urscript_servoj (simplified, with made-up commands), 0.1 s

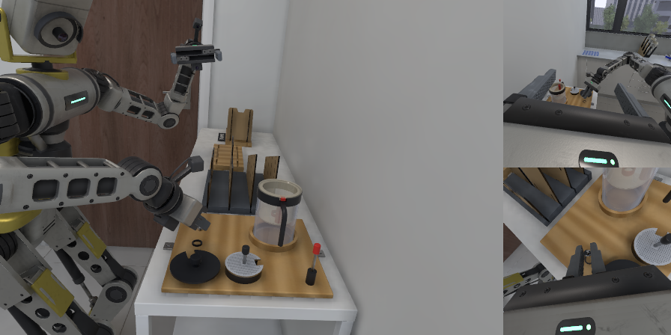R joints 99 77 -113 125 -94 31 -3, 436 -198 54, 47 55 -69, 76 -64 0, 14. L joints 55 43 -9 116 -64 67 -25, 384 112 379, 17 -98 -7, -98 -15 -16, 110. Torso joints 356. Base. Camera 475 -791 411, 9 93 -35, 99 -6 10
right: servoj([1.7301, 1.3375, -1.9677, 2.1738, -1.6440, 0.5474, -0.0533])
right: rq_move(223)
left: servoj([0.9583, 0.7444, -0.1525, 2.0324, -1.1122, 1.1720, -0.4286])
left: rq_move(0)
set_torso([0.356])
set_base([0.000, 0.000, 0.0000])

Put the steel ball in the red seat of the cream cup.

right: servoj([1.8283, 1.2156, -1.8851, 2.0791, -1.5045, 0.7742, -0.0333])
right: rq_move(239)
set_base([0.000, 0.000, 0.0001])
